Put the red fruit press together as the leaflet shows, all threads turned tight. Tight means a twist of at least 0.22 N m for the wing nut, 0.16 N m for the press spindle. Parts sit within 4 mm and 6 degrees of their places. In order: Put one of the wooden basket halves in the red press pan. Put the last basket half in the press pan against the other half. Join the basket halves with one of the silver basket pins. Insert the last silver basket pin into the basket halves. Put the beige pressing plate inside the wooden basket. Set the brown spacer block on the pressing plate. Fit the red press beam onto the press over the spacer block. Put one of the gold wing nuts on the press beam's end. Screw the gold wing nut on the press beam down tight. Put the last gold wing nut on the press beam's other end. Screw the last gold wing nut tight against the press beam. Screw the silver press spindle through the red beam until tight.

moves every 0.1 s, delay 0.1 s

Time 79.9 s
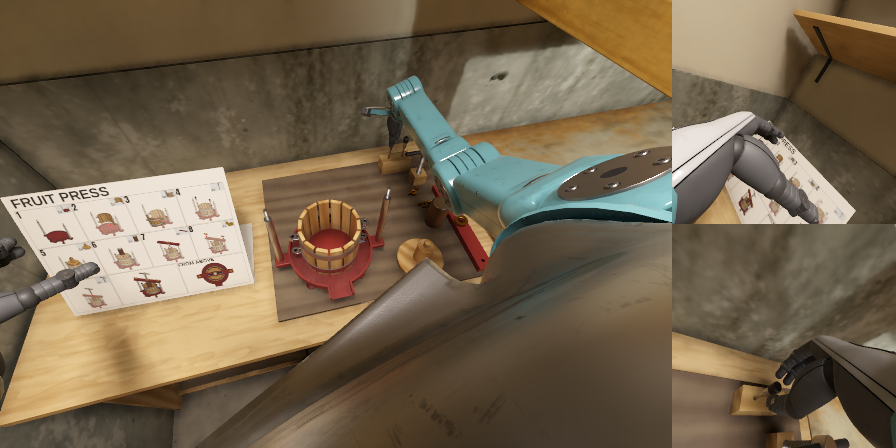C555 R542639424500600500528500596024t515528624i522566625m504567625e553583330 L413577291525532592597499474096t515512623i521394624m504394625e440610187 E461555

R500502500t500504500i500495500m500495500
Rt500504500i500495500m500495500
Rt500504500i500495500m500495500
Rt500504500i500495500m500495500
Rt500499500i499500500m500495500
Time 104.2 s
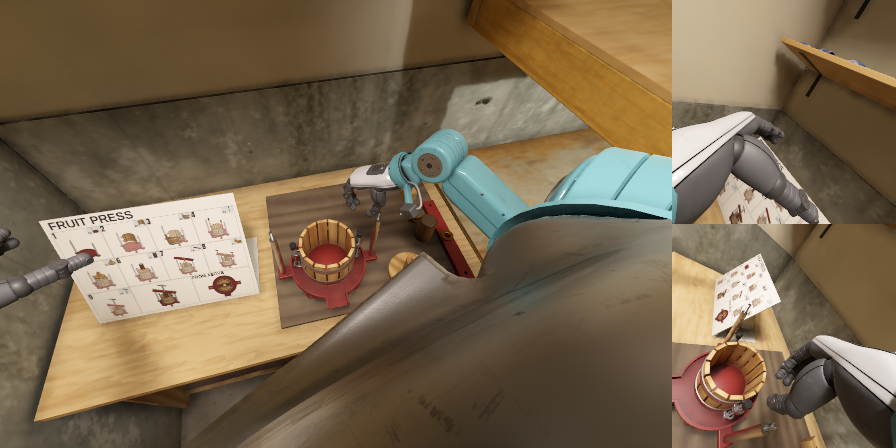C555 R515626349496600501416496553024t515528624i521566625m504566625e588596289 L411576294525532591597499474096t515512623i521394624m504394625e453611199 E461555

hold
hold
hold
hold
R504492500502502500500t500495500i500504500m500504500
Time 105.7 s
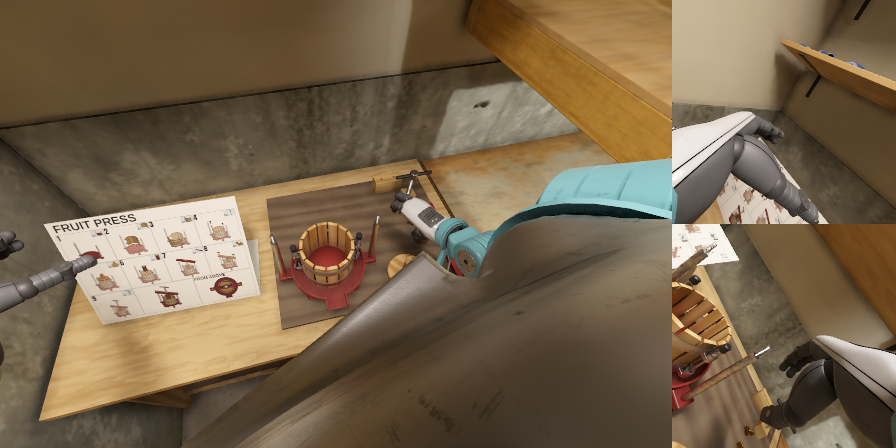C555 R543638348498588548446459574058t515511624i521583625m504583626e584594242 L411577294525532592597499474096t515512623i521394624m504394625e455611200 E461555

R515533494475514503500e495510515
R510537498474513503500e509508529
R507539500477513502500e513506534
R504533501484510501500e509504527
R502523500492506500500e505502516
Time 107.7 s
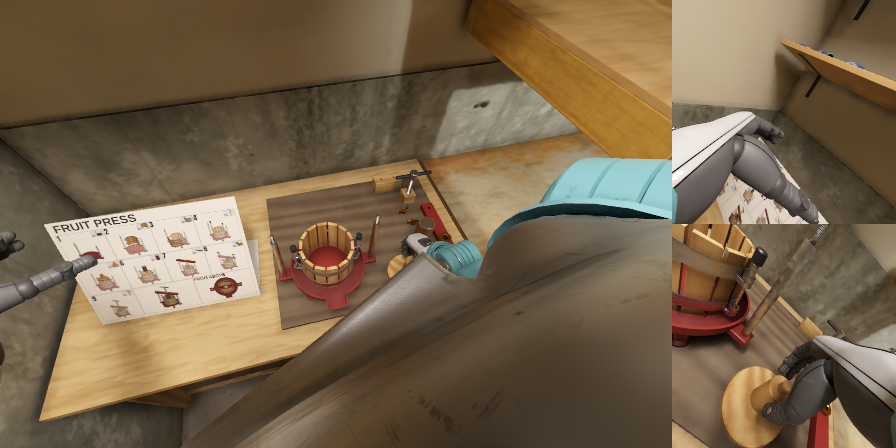C555 R552678343500600500477500597048t515516624i521578625m504579626e581601257 L411577294525532592597499474096t515512623i521394624m504394625e455611199 E461555

Rt500504500i500495500m500494500
Rt500504500i500495500m500494500
Rt500504500i500495500m500494500
Rt500499500i500495500m500494500
Ri500495500m500499500
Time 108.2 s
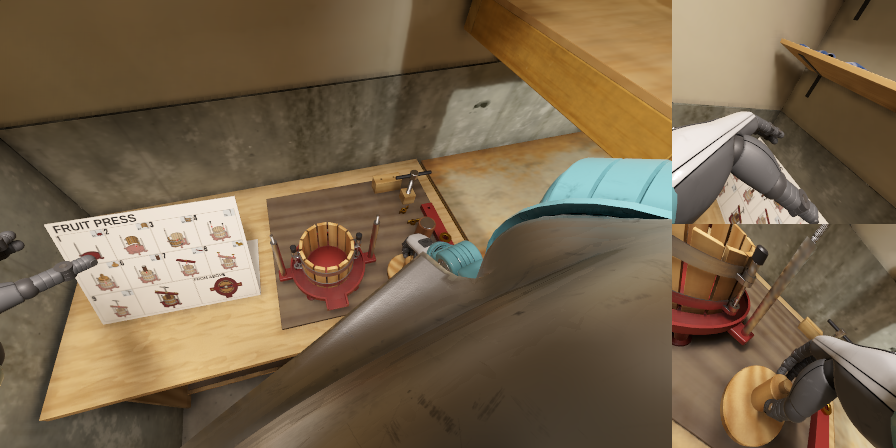C555 R552678343500600501477499597036t515520625i521571626m504571626e582601257 L411577294525532592597499474096t515512623i521394624m504394625e455611199 E461555

Rt500502500i500499500m500499500
Rt501511499i500496499m500498499
Rt501519497i500493498m500494498
R500499500t501516497
R500492500t501516497i499491498m500493498
R499483500500501500500
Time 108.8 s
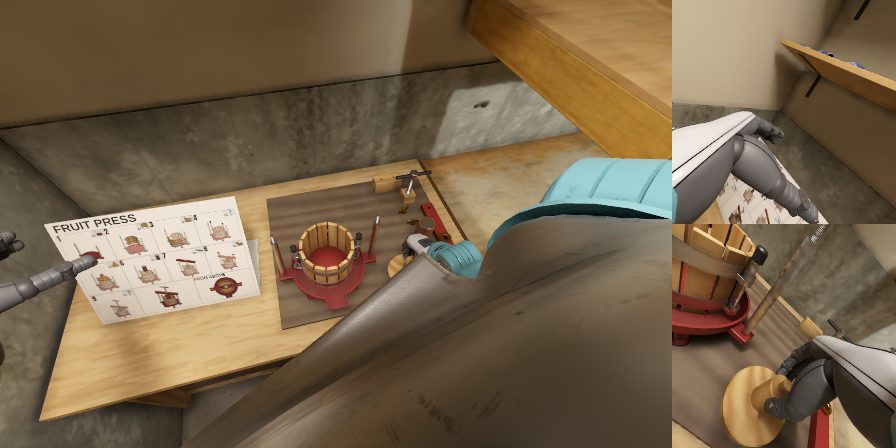C555 R552678343500600500477500597033t515521625i521569625m504570626e582601257 L411577294525532592597499474096t515512623i521394624m504394625e455611199 E461555

R498470499500505500500e507494493
R496459497500509500500i500491498e509492492
R493452494500512500500t501517496i500490498m501492498e509492492
R488452491500514500500t501519495i500489497m501492497e503496491
R481455486500516500500t501521495i499488497m501491497e498500493
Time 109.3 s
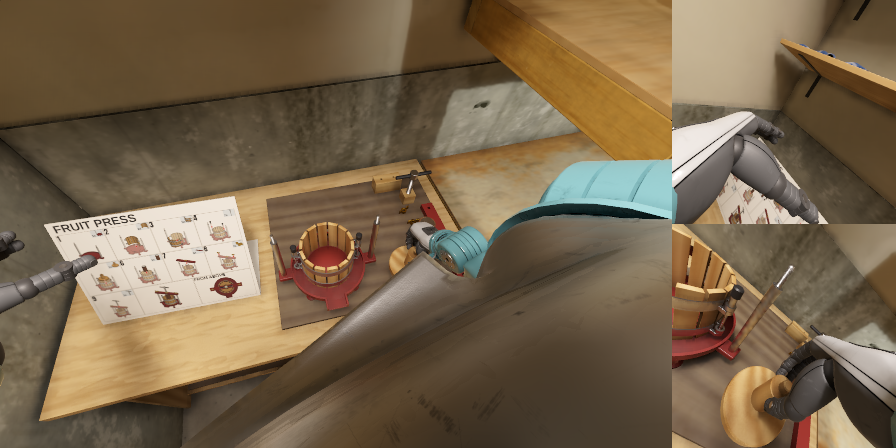C555 R550661341500600500489500599033t515521625i521568625m504569626e585598253 L411577294525532592597499474096t515512623i521394624m504394625e455611199 E461555

R475460481499516500500e496502498
R470467477499516500500e494504503
R465474474500515500500e490508508
R460478476500513500500e484514516
R457480481499511500500e477519526
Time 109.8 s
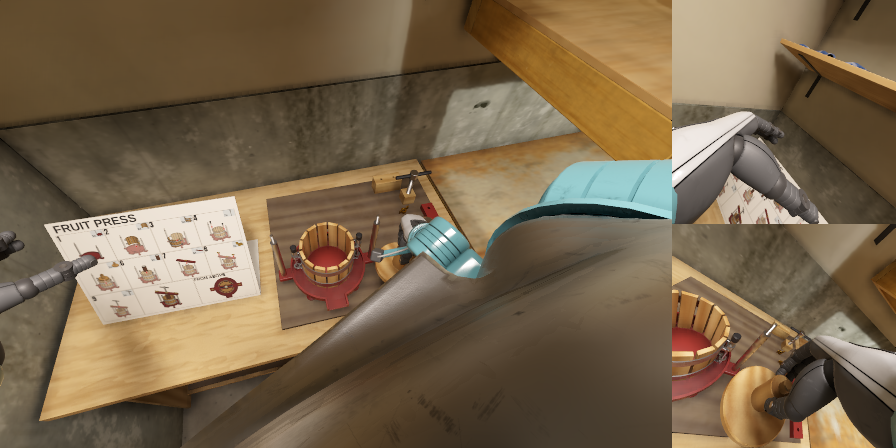C555 R536641331500600500518500598032t515521625i521568625m504569626e582599252 L411577294525532592597499474096t515512623i521394624m504394625e455611199 E461555

R455480492499507500500e465521529
R454480504e454522529
R455480515e449519532
R458482524e450514535
R461486530e453507536
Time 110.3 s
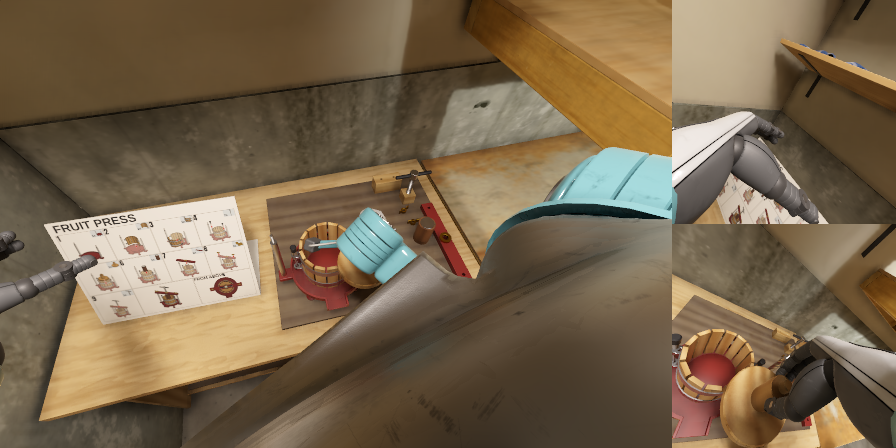C555 R513630329500600500529500596032t515521625i521568625m504569626e563609267 L411577294524532592597499474096t515512623i521394624m504394625e456611199 E461555

R464493533e459502533
R469508529e470500523
R476521523e483499512
R486524512e494500503
R495519504
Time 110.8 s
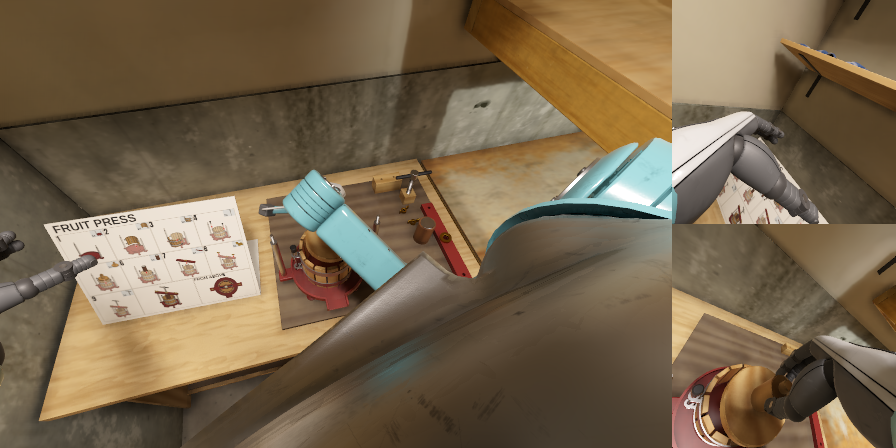C555 R495631344500600499529501596032t515521625i521568625m504569626e544611281 L411577294524532591597499474096t515512623i521394624m504394625e456611199 E461555

R499511500
hold
hold
R501500500
hold
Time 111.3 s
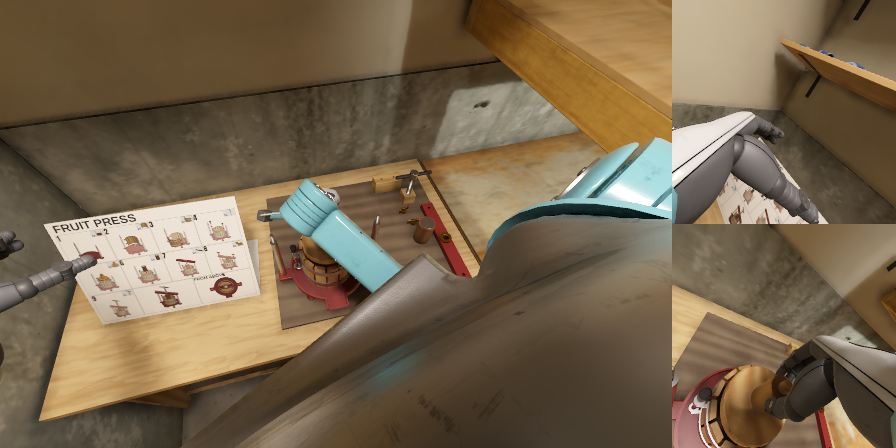C555 R494636345500600500529500596032t515521625i521568625m504569626e544611281 L411577294525532592597499474096t515512623i521394624m504394625e455611199 E461555

R501503501501500500500
R500507501502500500500
R500509500e506500500
R500510500e508499504
R500513500e510499508
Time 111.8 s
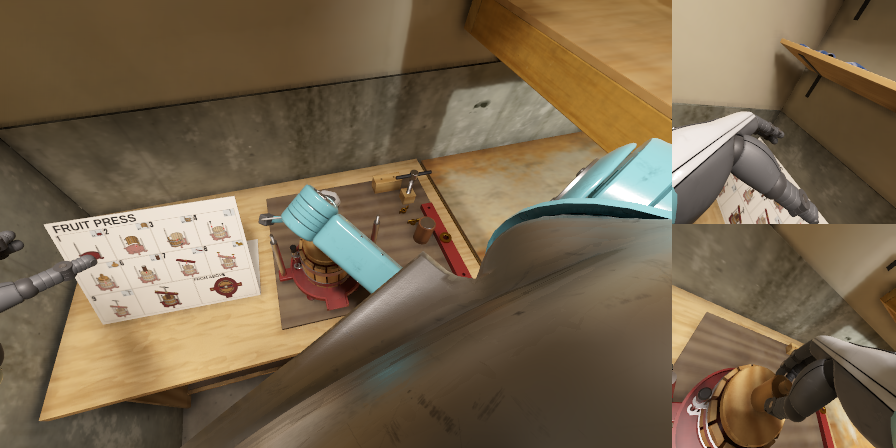C555 R494639345500600501529499596032t515521625i521568625m504569626e545611280 L411577294525532592597499474096t515512623i521394624m504394625e455611199 E461555

R500516500e511498510
R501520500e512498511
R500522500e511497511
R500524500e509498510
R500524500e505499505
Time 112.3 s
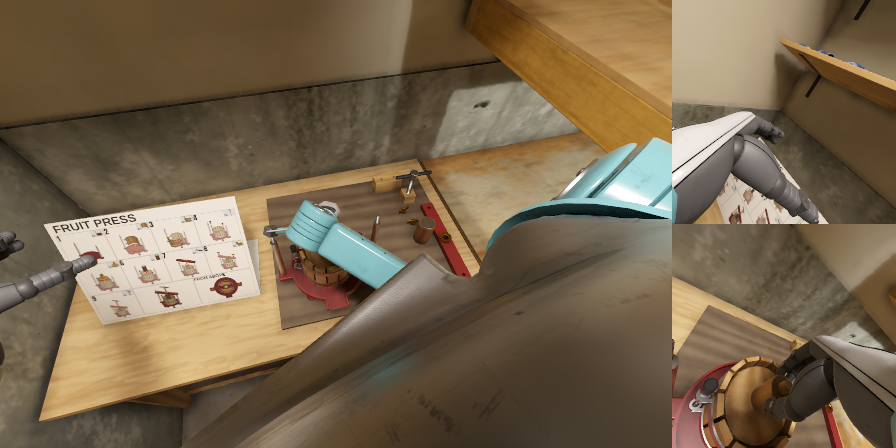C555 R494649345500600501529499596032t515521625i521568625m504569626e551610285 L411577294525532592597499474096t515512623i521394624m504394625e455611199 E461555

R500525500500500500500e501500500
R500524500e499500498
R500520499e499500498
R500516499
R500512500
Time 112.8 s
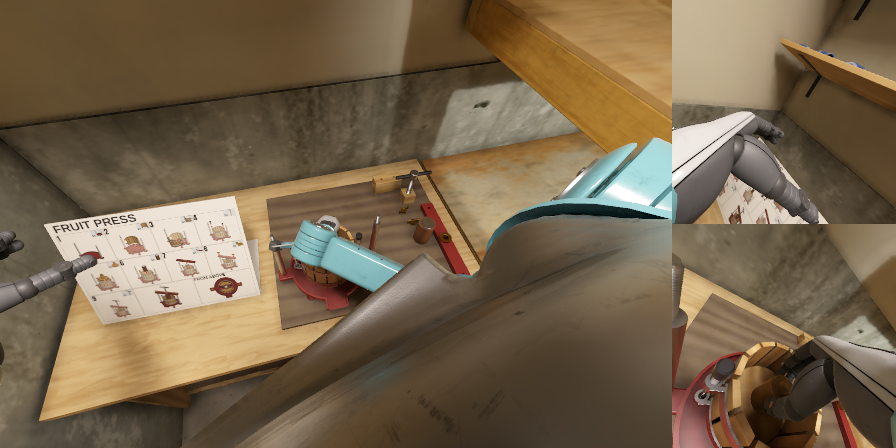C555 R494662345500600501529499596032t515521625i521568625m504569626e552610286 L411577294525532592597499474096t515512623i521394624m504394625e455611199 E461555

R500509500
R500504500
R500501500
hold
hold
R500500500
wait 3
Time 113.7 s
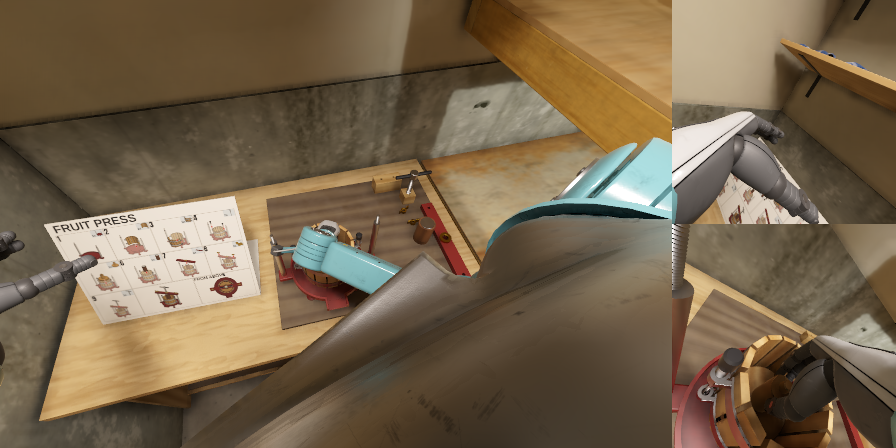C555 R494666345500600501529499596034t515520625i521569625m504570626e551610286 L411577294525532592597499474096t515512623i521394624m504394625e456611199 E461555

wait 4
Rt500515497i499491498m500494498
Rt500504499i500497499m500498499
Rt500499500i500501500m500501500
Rt500499500i500501500m500501500
Rt500499500i500502500m500502500
Rt500498500i500503500m500503500
Rt500497500i500503500m500503500
hold
Rt500501500i500502500m500502500
Rm500501500
R500498500
R500492500t500502500
R500484500t500498500i500503500m500502499
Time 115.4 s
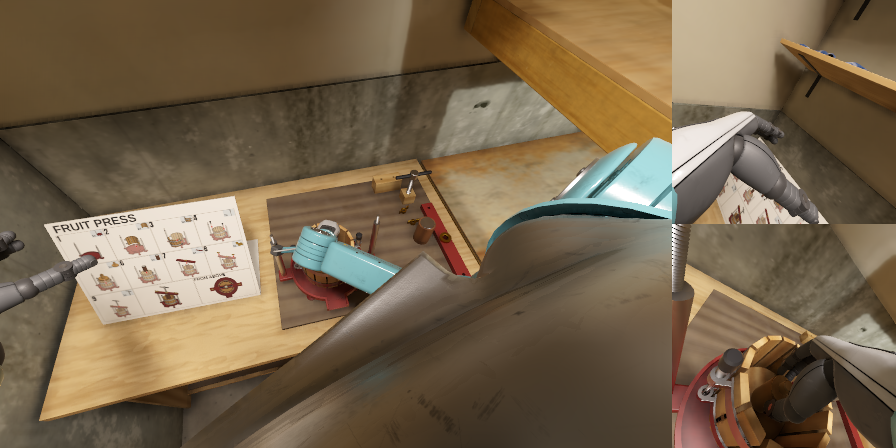C555 R494665345500600501529499596041t515519625i522574626m504575626e552610286 L411577294525532592597499474096t515512623i521394624m504394625e455611199 E461555

R501474499502502500500t500492500i500509500m500508499
R506466497504504502500t500487500i500514500m500513500
R518465490509507505500t500488500i500512500m500512500
R532471484514510508500
R542484479518513511500e547492465
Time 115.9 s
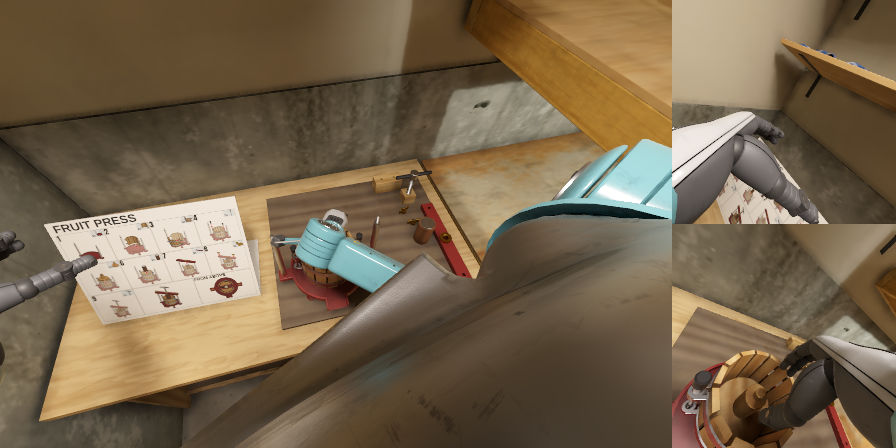C555 R499650343495599511536491593066t515507625i522588626m504587625e556610282 L411577294525532592597499474096t515512623i521394624m504394625e456611199 E461555

R547496477520514512500e551486460
R549505477520514512500e545482458
R549509479519515510500e535482461
R549510484516517506500e523485470
R549510492512518502500e513489479
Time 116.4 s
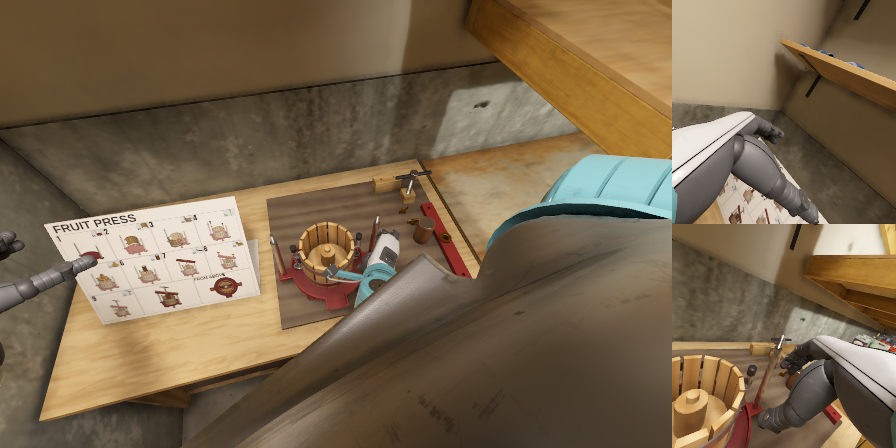C555 R524649333484587547562472573069t515505625i522589626m504589625e579603262 L411577294525532591597499474096t515512623i521394624m504394625e455611199 E461555

R549508502506518499500e506493489
R548506510501518498500e503497496
R546505519497518499500e503500504
R543504526495516503500e504500510
R540503531495514507500e506499514
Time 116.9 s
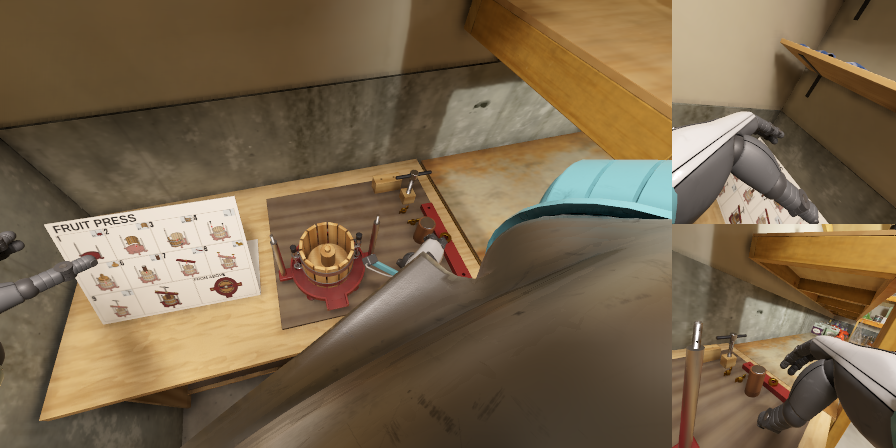C555 R550652338501584554582468547069t515505625i522589626m504589625e584599257 L411577294525532592597499474096t515512623i521394624m504394625e455611199 E461555

R538505534497513511500e508498516
R535510536499511514500e507498517
R531515537501509515500e504500518
R522522536502508514500e497504520
R513526531503507512500e491507520
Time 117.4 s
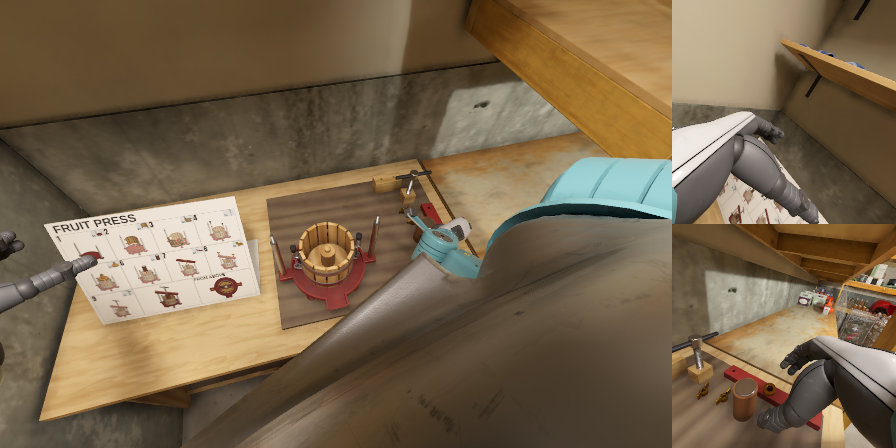C555 R569658357492585552595490530069t515505625i522589626m504589625e587599265 L411577294525532591597499474096t515512623i521394624m504394625e455611199 E461555

R505523522503505508500
R501516513502503504500
R500508505
hold
hold
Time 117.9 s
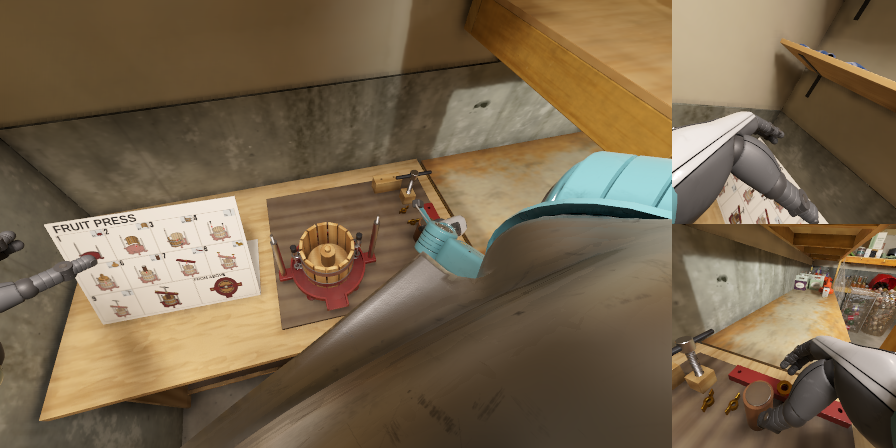C555 R571667366487582556597500523069t515505625i522589626m504589625e583602273 L411577294525532592597499474096t515512623i521394624m504394625e455611199 E461555

R499501500
R498505503
R497509507
R497515511
R497519513
R497519512
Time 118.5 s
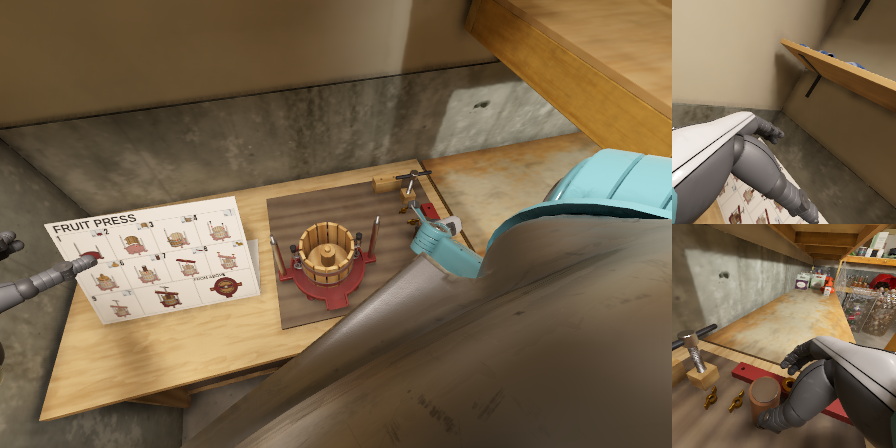C555 R570672369487582556597500523069t515505625i522589626m504589625e580603276 L411577294525532592597499474096t515512623i521394624m504394625e455611199 E461555

R497515510t500502500i499498500m501497500
R498511508t500504500i499496500m501495500
R499508506m500495500
R499505503t500504500i500496500m500495500
Rt500503500i500496500m500495500
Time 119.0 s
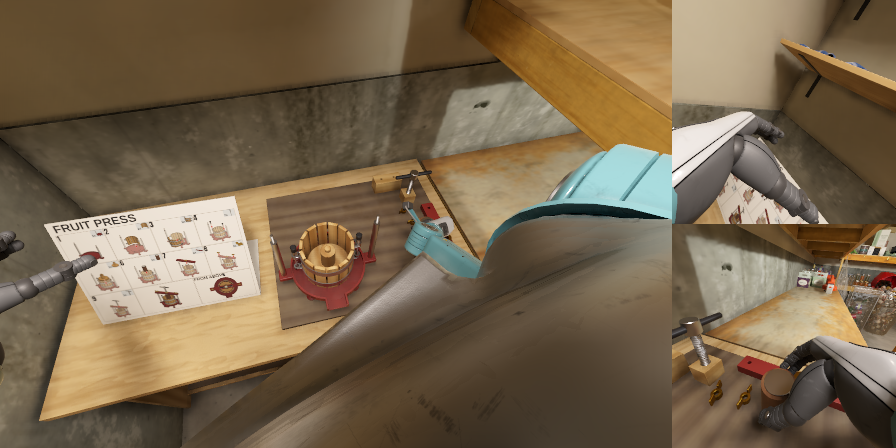C555 R568678374487582556597500523062t515508625i521585626m504584625e574605282 L411577294525532592597499474096t515512623i521394624m504394625e456611199 E461555

R500500500t500503500i500496500m500495500
Rt500504500i500495500m500495500
Ri500496500m500495500
Rt500504500i500495500m500495500
Rt500504500i500495500m500500499
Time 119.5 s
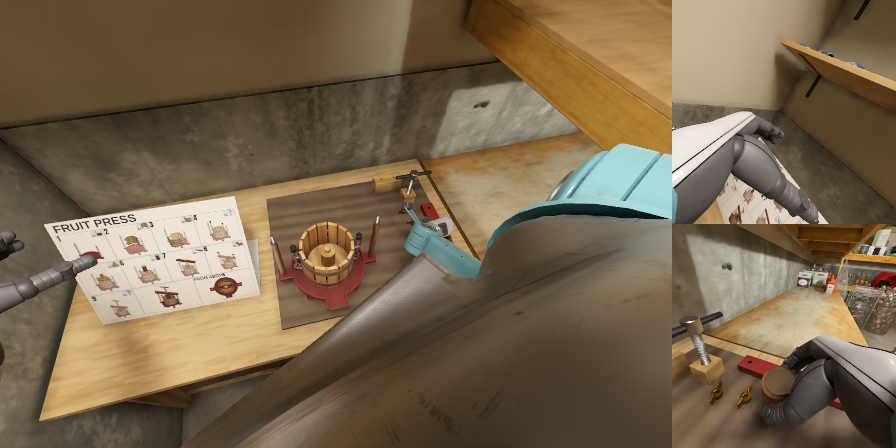C555 R568679374487582556597500523050t515513625i521579626m504577625e573605282 L411577294525532592597499474096t515512623i521394624m504394625e455611199 E461555

Rt500504500i500494500m500502500
Rt500499500i500494500m500502500
Rt500504499i500497499m500498500
R500499500t501513498i500493498m500494499
R500492500t501521496i500489497m500492498e506497500
R498483500t502520497i500488498e510496497
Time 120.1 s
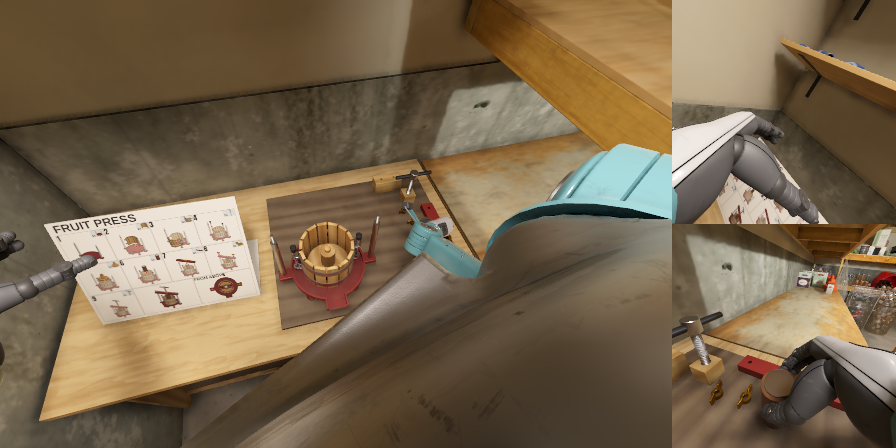C555 R568679374487582556597500523045t515515624i521575625m504576625e573605282 L411577294525532592597499474096t515512623i521394624m504394625e455611199 E461555

R492471501500499500500t502521497i500486498m500493499e512496495
R484462501500497500500e511496494
R475459502500496500500t502520496i499486497e506497498
R467461503500496501500e499500502
R461465504500495501500e492503507
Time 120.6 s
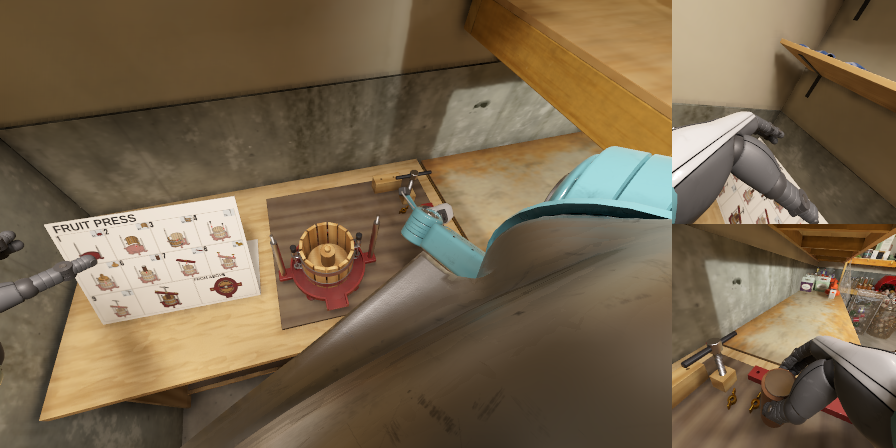C555 R562663374485582555596500526043t515516625i521574626m504575625e578603280 L411577294525532592597499474096t515512623i521394624m504394625e455611199 E461555

R457469504500495500500e487505509
R456472502500495500500e483505511
R455474500500494500500e481505511
R454475496500494500500e480506508
R454477491500495500500e479506506
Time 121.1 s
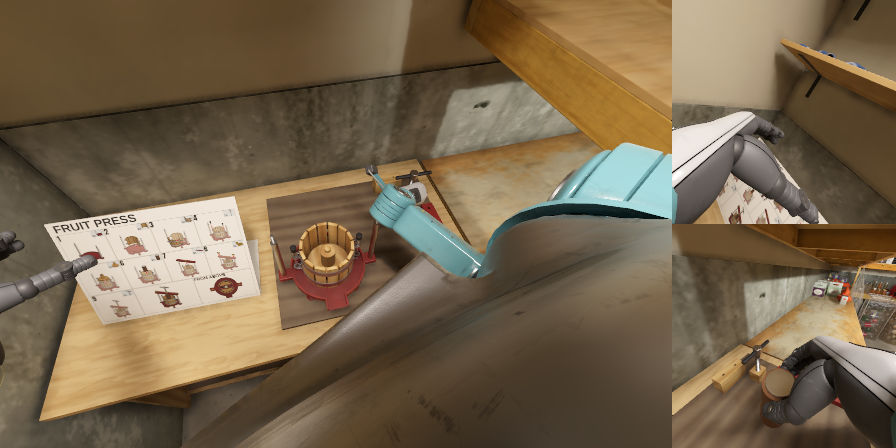C555 R539646375480582553594500535043t515516624i521574625m504575625e571606284 L411577294524532592597499474096t515512623i521394624m504394625e456611199 E461555

R455480484500495501500e479506502
R457482479500495501500e479506497
R459485472500495501500e480506493
R461489467500496500500e481505489
R463493464501497500500e480505486
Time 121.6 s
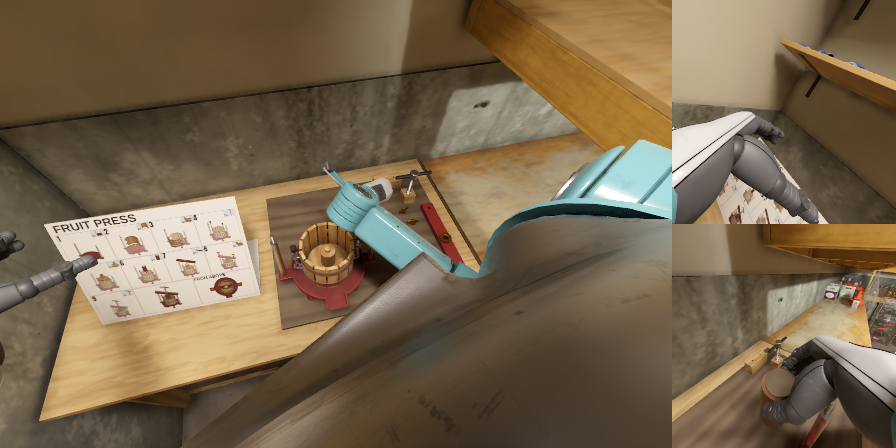C555 R515636366475582551590501544043t515516624i521574625m504575625e560609284 L411577294524532592597499474096t515512623i521394624m504394625e456611199 E461555

R465497463e480505483
R468506464e481504482
R472513468e483503484
R482518479
R492517491
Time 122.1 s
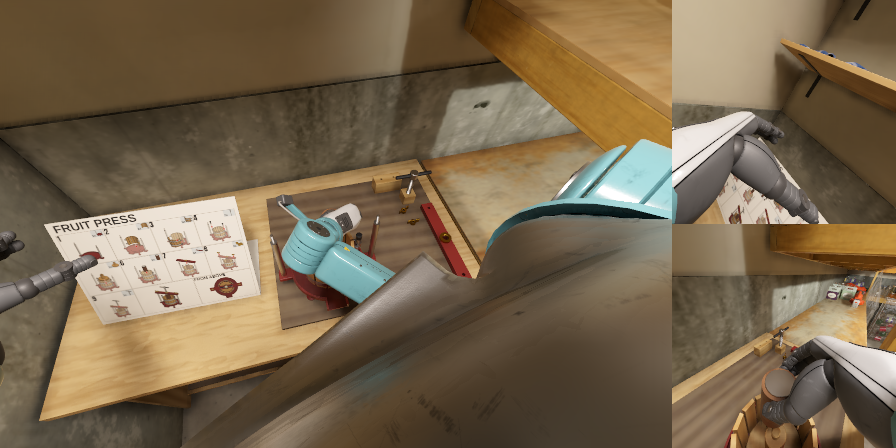C555 R497636347473582551589500546043t515516624i521574625m504575625e550611276 L411577294525532592597499474096t515512623i521394624m504394625e456611199 E461555

R498511498
hold
hold
hold
R501501500498500501500
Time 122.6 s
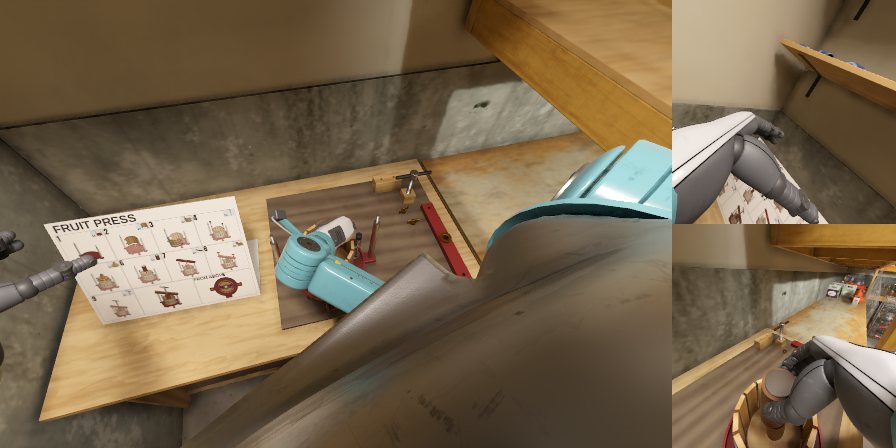C555 R495641344473582551589500546043t515516624i521574625m504575625e549611274 L411577294525532592597499474096t515512623i521394624m504394625e455611199 E461555

R501502500497500502500
R501503500497500502500
R501505501497500501500
R501508500498500501500
R500509500
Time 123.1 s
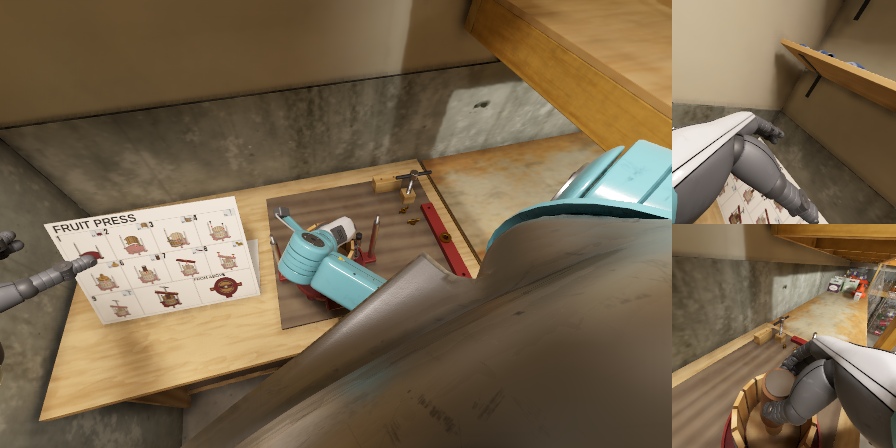C555 R495643345471583547589505546043t515516624i521574625m504575625e549611274 L411577294525532592597499474096t515512623i521394624m504394625e455611199 E461555

R499510499
R499512498
hold
hold
hold
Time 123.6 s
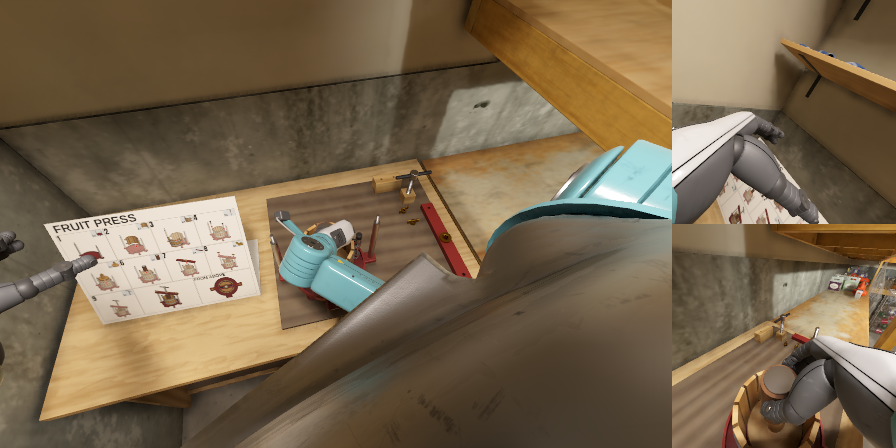C555 R495646345470583548589505546043t518516624i521573625m504574625e549611274 L411577294525532592597499474096t515512623i521394624m504394625e456611200 E461555

R500500499t498521496m501494498
R500496500
R503494500
R505494499
R504497499
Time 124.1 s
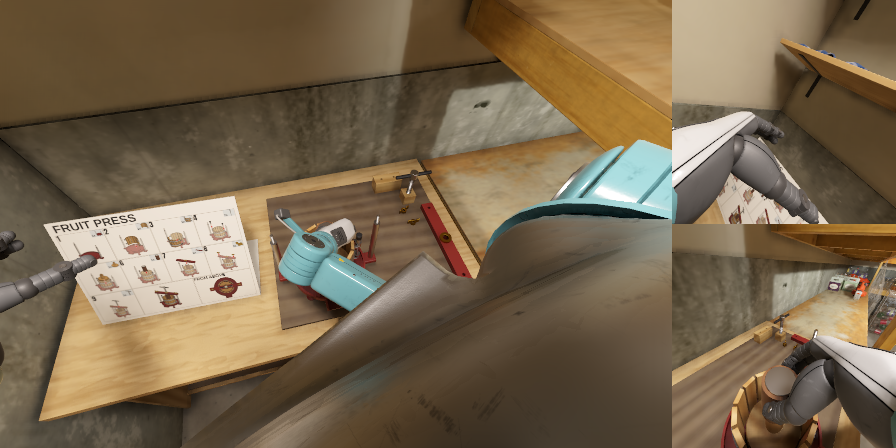C555 R496644344471583547589505546043t515516624i521574625m504575625e549611273 L411577294525532591597499474096t515512623i521394624m504394625e456611199 E461555

hold
hold
hold
hold
R500500501499500500500
R499502502498500500500
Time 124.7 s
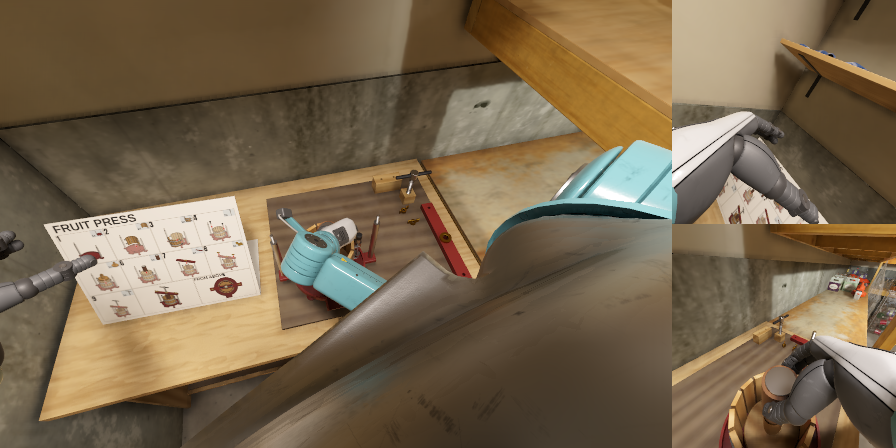C555 R496644344471583547589505546043t514516624i521574625m504575625e550611273 L411577294525532592597499474096t515512623i521394624m504394625e455611199 E461555

R499504502497500500500t502520496m500492498
R500505501
R500505500
R500505500
R500505500
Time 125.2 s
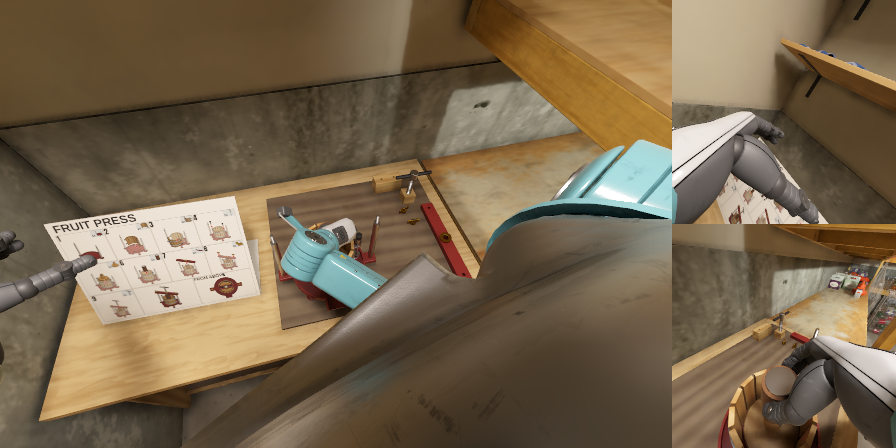C555 R496646345471585544589506546043t515516624i521574625m504575625e549611274 L411577294525532592597499474096t515512623i521394624m504394625e455611199 E461555

R499506499e502499503
R499506499e503499506
R499505500e503500506
Re502500504
R500500500
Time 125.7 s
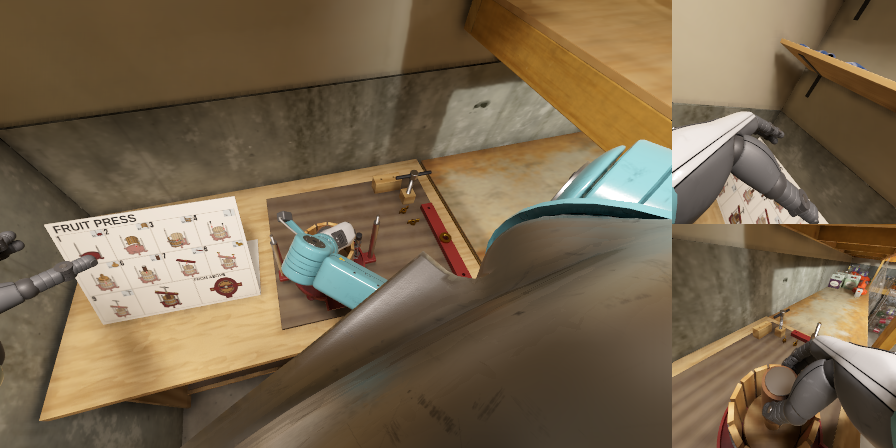C555 R495649345471585545589506546043t515516624i521573625m504575625e550611275 L411577294525532591597499474096t515512623i521394624m504394625e455611199 E461555

hold
hold
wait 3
Rt502518497i499489498m501494498
Rt501507499i500496499m500497499
Rt500499500i500501500m500501500
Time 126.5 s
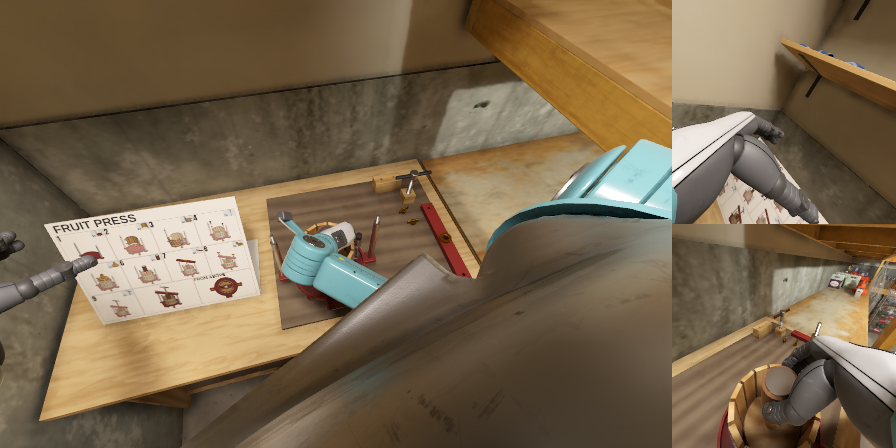C555 R495649345471585545589506546044t515516624i521574625m504575625e550611276 L411577294525532592597499474096t515512623i521394624m504394625e456611199 E461555

Ri500501500
Rt500499500i500502500m500502500
Rt500498500i500502500m500503500
Rt500496500i500505500m500505500
Rt500493500i500509500m500508500
Rt500496500
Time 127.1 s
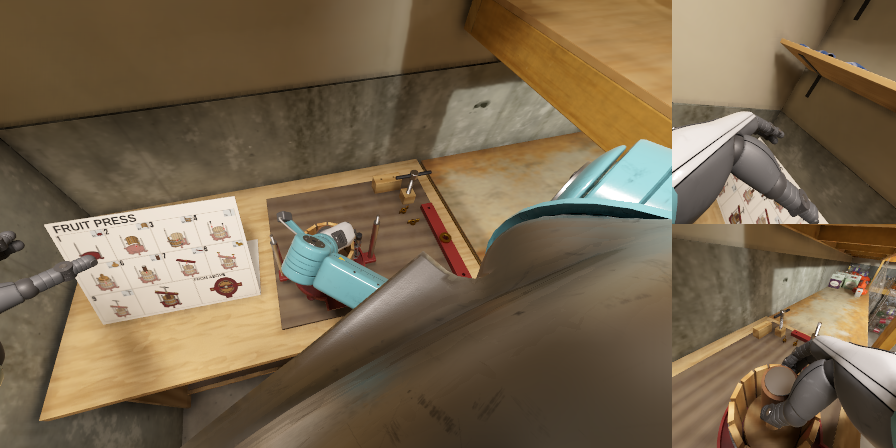C555 R495649345471585544589506546053t515511624i521579625m504580625e550611276 L411577294525532592597499474096t515512623i521394624m504394625e456611199 E461555

hold
hold
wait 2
R502494497
R505487493
R509480489
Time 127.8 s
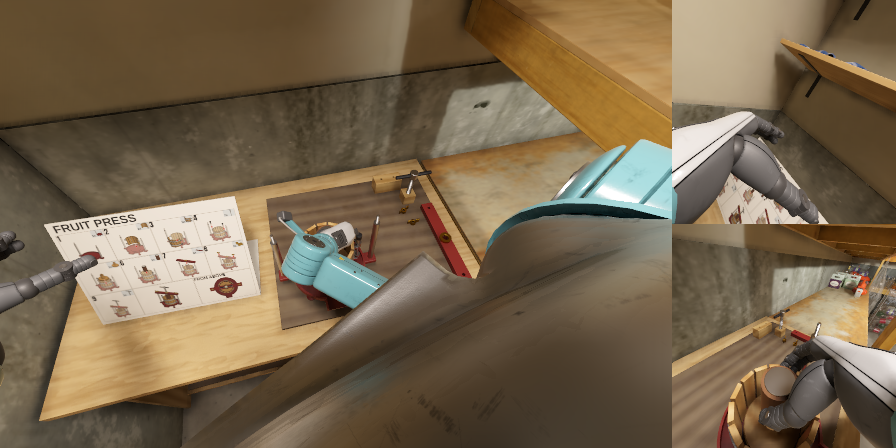C555 R496648344471585544589506546062t515508624i521585625m504585625e550611276 L411577294525532592597499474096t515512623i521394624m504394625e456611199 E461555

R514477487
R527481487
R542489489
R551494491
R553495492e551484486
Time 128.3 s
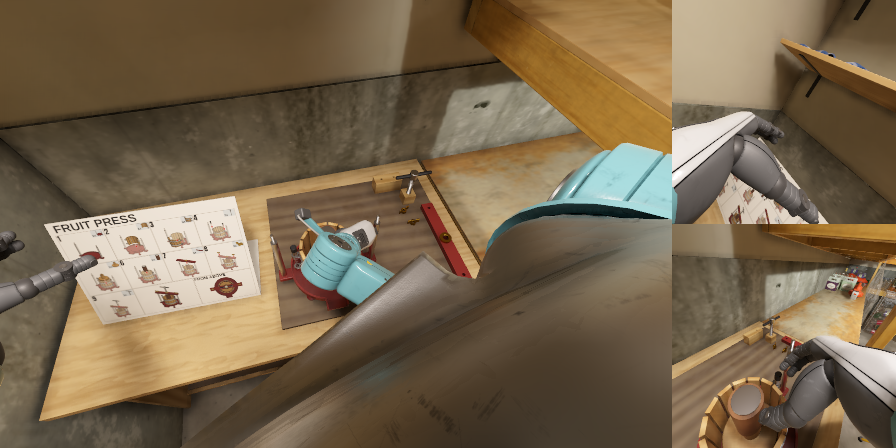C555 R508639338471585544589507546062t515508624i521585625m504585625e562610270 L411577294525532592597499474096t515512623i521394624m504394625e456611199 E461555

R552496494500502498500e547481488
R552498495500503496500e540479488
R551502499501505492500e532481490
R550505504503507488500e523486495
R548509511505509484500e512492500
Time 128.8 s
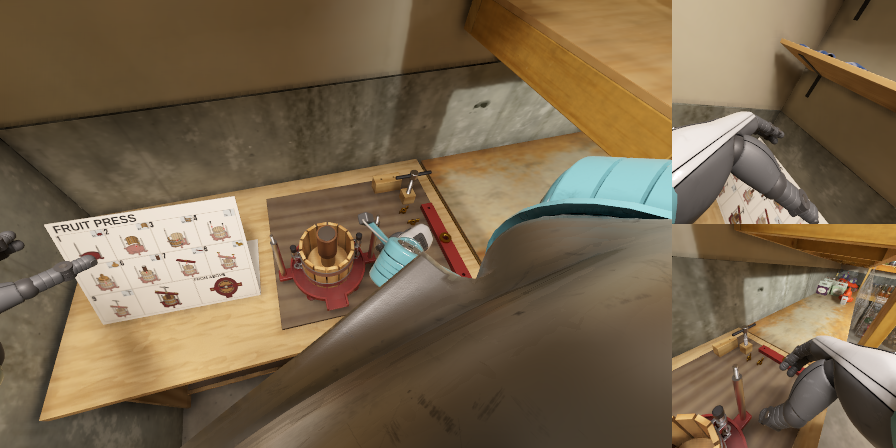C555 R536637335477586546591501542062t515508624i521585625m504585625e585600263 L411577294525532592597499474096t515512623i521394624m504394625e455611199 E461555

R545513516507510482500e504498505
R542518521506509483500e499502510
R539521526504508486500e497504515
R535522531501507493500e498503518
R533524534498505499500e500501520
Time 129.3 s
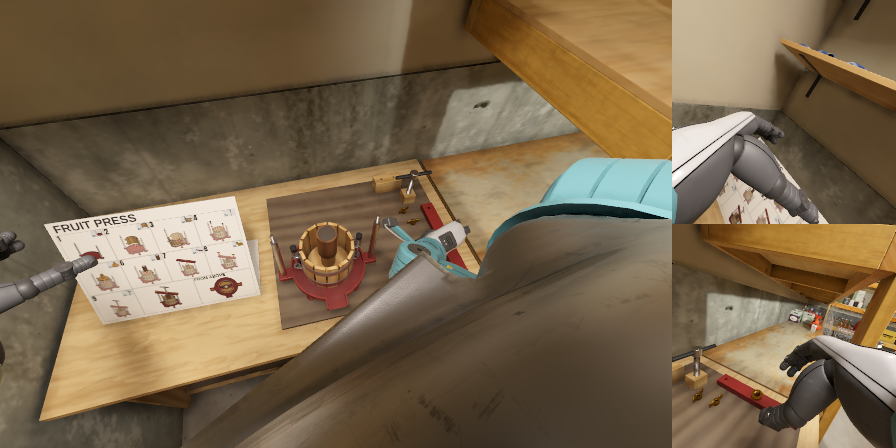C555 R562645345510583555592471527062t515508624i521585625m504585625e588598266 L411577294525532591597499474096t515512623i521394624m504394625e456611199 E461555

R532526535493503505500e504498521
R531528534489502510500e506495523
R529532532487502512500e505495526
R526535530486502512500e500496529
R521539525486501510500e493499529
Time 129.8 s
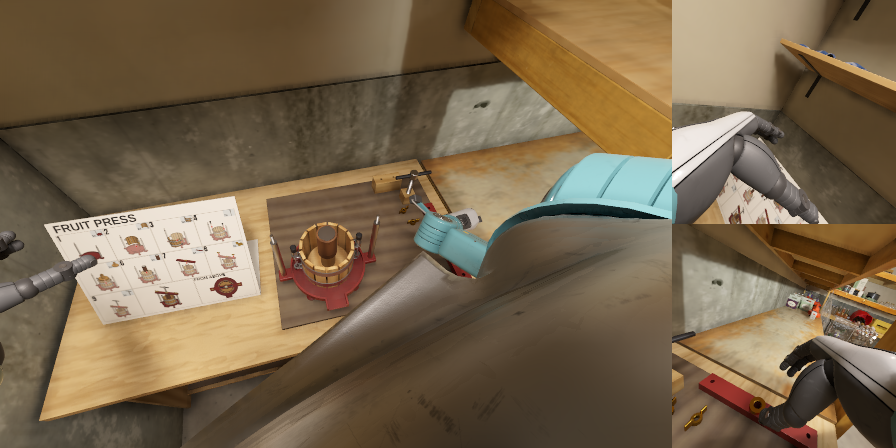C555 R578661363504591542596484524062t515508624i521585625m504585625e589597279 L411577294525532592597499474096t515512623i521394624m504394625e455611199 E461555

R516541519489501508500e487502528
R510535510493502505500
R505524504496501501500
R501513500498500500500
hold
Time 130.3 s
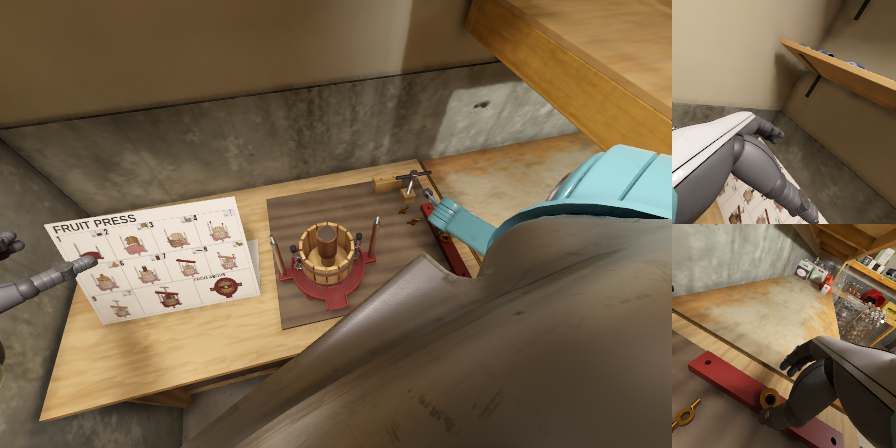C555 R586680371494596526597500522062t515508624i521585625m504585625e583598291 L411577294525532591597499474096t515512623i521394624m504394625e456611199 E461555

hold
R500500500
hold
R500504500
R500508500500500499500
R500514500
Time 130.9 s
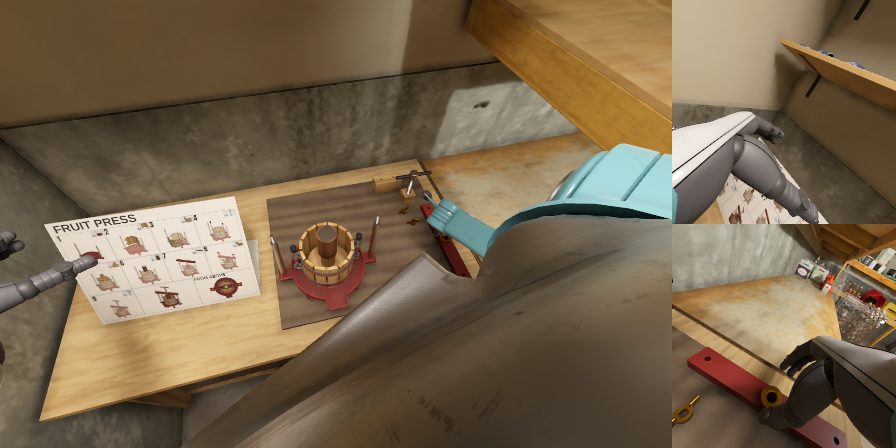C555 R586681371494597525597501523062t515508624i521585625m504585625e582599292 L411577294525532592597499474096t515512623i521394624m504394625e456611199 E461555

R500518500
R500518500500501500500
R500515500t500503500i500498500m500499500
R500512500t500507500i500495500m500495500
R500509500i500495500
